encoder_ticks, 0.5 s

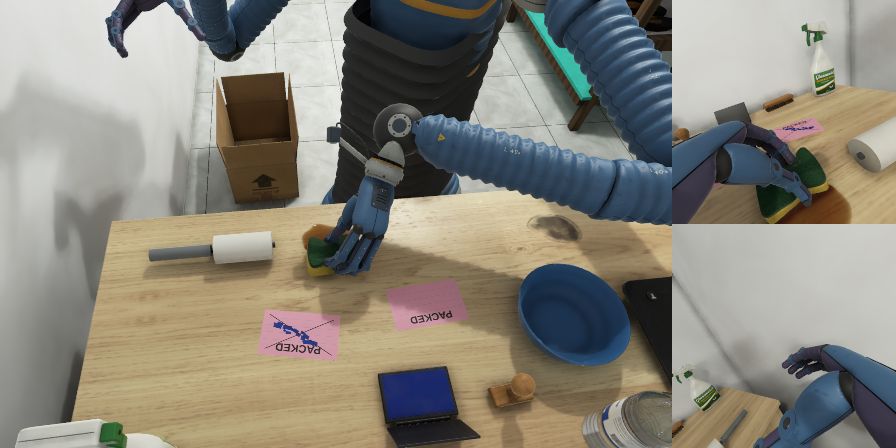R joints 30 32 -5 141 30 -78 97, 634 -205 225, 55 76 -35, 82 -57 4, 116, tips 15 -27 139, 23 111 142, 6 111 142, -11 111 137. L joints 75 58 -79 130 24 -87 123, 687 232 28, 45 -27 -85, -72 -68 -16, 40, tips 17 -14 144, 23 -68 143, 6 -69 143, -11 -73 138. Torso joints 291. Camera 1007 474 703, -45 -33 -83, -62 78 2
2391,2418,1994,3648,2391,1155,3149,116,15,-27,139,23,111,142,6,111,142,-11,111,137,2902,2712,1154,3529,2322,1061,3442,40,17,-14,144,23,-68,143,6,-69,143,-11,-73,138,291

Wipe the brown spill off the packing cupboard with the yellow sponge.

2393,2418,1993,3648,2391,1154,3149,116,15,-27,139,23,111,142,6,111,142,-11,111,137,2895,2682,1139,3603,2305,971,3490,25,15,-16,144,23,-65,142,6,-66,141,-10,-74,137,290
